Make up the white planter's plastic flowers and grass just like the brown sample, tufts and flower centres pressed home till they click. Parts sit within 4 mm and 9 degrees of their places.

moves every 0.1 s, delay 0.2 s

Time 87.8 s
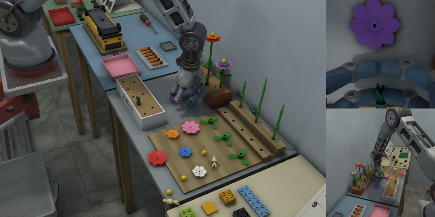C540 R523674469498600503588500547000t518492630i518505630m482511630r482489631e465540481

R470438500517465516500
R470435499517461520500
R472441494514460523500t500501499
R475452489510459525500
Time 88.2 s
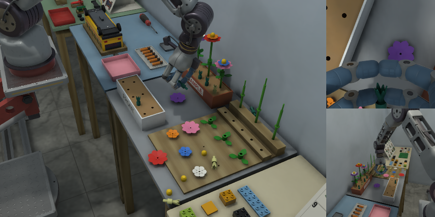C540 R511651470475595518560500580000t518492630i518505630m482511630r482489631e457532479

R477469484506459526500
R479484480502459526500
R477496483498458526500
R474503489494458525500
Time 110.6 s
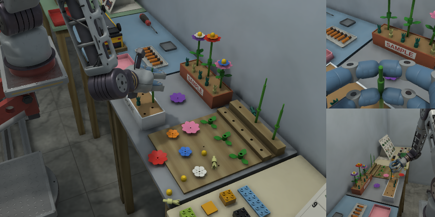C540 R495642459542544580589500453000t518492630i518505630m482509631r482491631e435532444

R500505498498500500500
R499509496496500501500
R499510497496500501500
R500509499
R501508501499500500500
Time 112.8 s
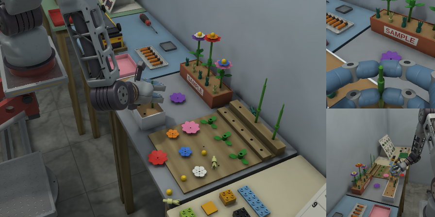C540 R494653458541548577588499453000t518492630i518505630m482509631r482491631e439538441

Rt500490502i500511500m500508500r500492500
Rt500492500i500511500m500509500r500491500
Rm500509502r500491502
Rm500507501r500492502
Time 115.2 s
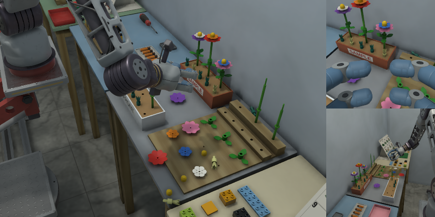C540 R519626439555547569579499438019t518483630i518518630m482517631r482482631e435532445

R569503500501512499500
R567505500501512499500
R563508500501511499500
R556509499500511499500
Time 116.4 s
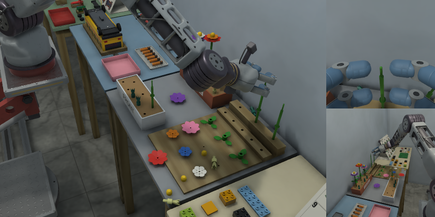C540 R571629438574544552557500418019t518483630i518518630m482517631r482482631e459551450

R505505503i500499500r500501500
R510509507
R515514510
R516513511
R513513510
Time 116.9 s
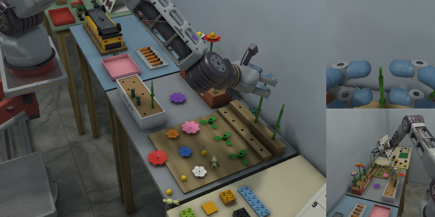C540 R573631439573544552557500418018t518483630i518517630m482517631r482483631e460553450

R509508507
R505505504
hold
hold
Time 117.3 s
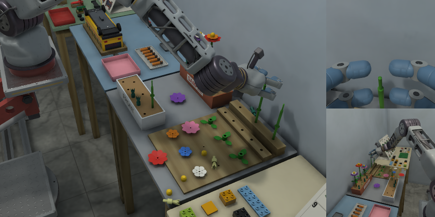C540 R579636443574544552557500418018t518483630i518517630m482517631r482483631e465558452

hold
Rt500501500i500499500m500498500r500502500
Rt500504500i500495500m500495500r500505500
hold
Rt500504500i500495500m500495500r500505500
Rt500503500i500495500m500495500r500505500
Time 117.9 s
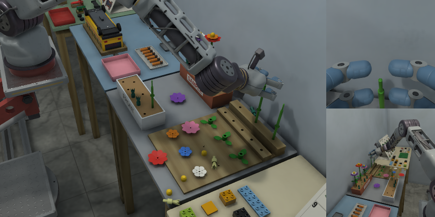C540 R579636443574544551557500418014t518485630i518515630m482515631r482486631e465558452

Rt500503500i500495500m500495500r500505500
Rt500503500i500495500m500495500r500505500
Rt500504500i500495500m500500499r500500499
Rt500504500i500496500m500500499r500500499
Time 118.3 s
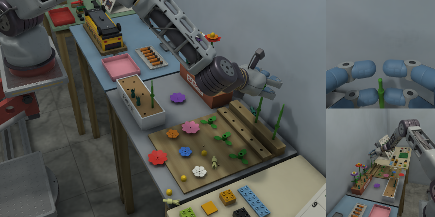C540 R579636443574544551557500418005t518488630i518510630m482511631r482490631e465558452

Rt500504500
R500499500t500504500
R500493500t500501499i500497498m500497498r500503498
R500484500m500496498r500504498
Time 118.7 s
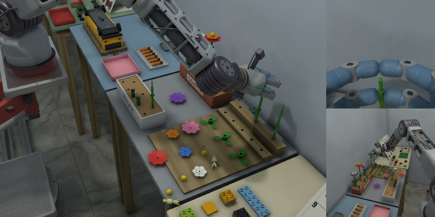C540 R579636443574544551557500418000t518493631i518506631m482511631r482490631e465558452

R500477500t500501498i500495497m500495498r500505498
R500474500
R501475500i500496498
R501481500
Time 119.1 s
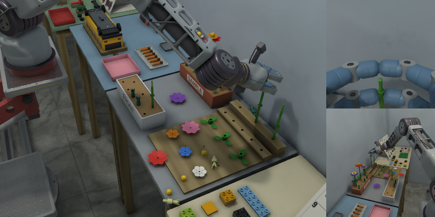C540 R579631443574544551557500418000t518492630i518505631m482510630r482491630e463555453

R500490500
hold
R500500500
hold
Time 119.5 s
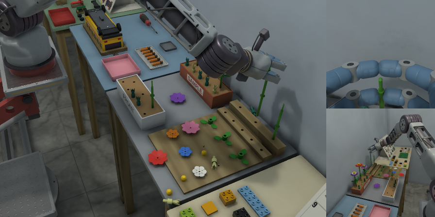C540 R579623443574544551557500418000t518492630i518505630m482510631r482491630e461551454

Rt500501499
Ri500497498
R498500500
R491499503500498500500
R480496507500496500500
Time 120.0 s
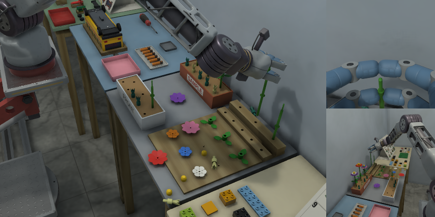C540 R579623443574544551557500418000t518492630i518505630m482510631r482491630e461551454

R466493512500494500500
R455492516500492500500
R446492519501489500500
R442493521501488500500
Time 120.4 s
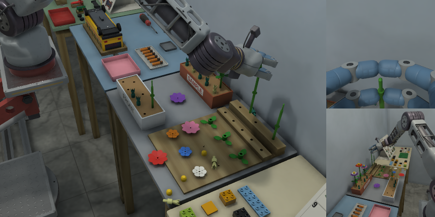C540 R571621446571544555561500421000t518492630i518505630m482510631r482491630e457545454

R440494522500488500500
R439496522500488500500t500501499
R439498522500487501500
R439499522500487501500
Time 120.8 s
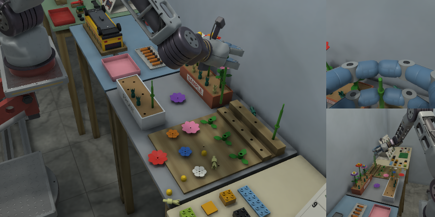C540 R547618455562543565572500431000t518492630i518505630m482510631r482491630e447533457

R439500522501487501500
R439501522501487500500
R439504522500487500500
R440505521500488501500
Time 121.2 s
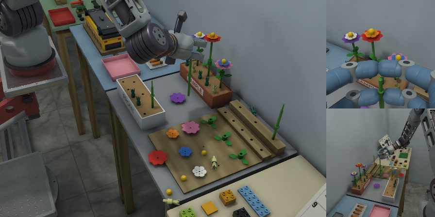C540 R518618466549543576584500446000t518492630i518505630m482510631r482491630e434522460

R445507519500489501500
R452507517500490500500i500498498
R465506513501492500500i500498498
R477504508501494501500i500498499
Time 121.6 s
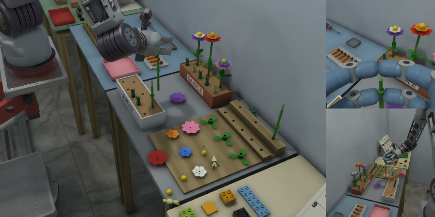C540 R497620474538543582591500458000t518492630i518505630m482510631r482491630e428518461

R489502504
hold
hold
hold
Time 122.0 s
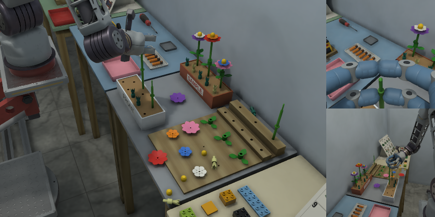C540 R486621478531542585594500465000t518492630i518505630m482510631r482491630e426517461

hold
hold
R500505497
R499510494
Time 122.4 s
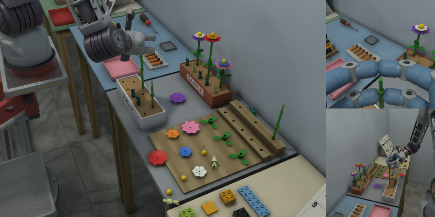C540 R486621478531542585594501466000t518492630i518505630m482510631r482491630e426517461

R499511495
R499508498
R500506500
R500506500
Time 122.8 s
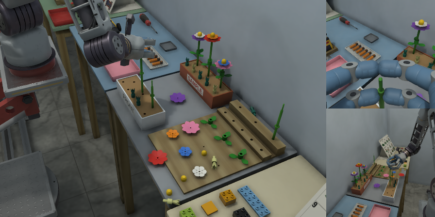C540 R485624477531542585594501466000t518492630i518505630m482510631r482491630e427519459

R500506500
R500505500
hold
hold
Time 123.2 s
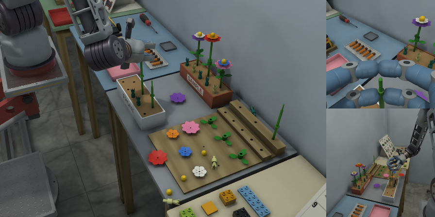C540 R485627477531542585594501466000t518492630i518505630m482510631r482491630e429521457

R500500500
hold
R500501500
R500505500
R500510500
R500512500
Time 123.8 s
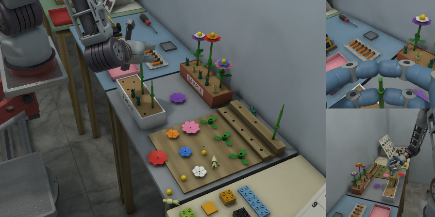C540 R485628477531542585594501466000t518492630i518505630m482510631r482491630e430521457

R500511500
R500506500
hold
R500500500
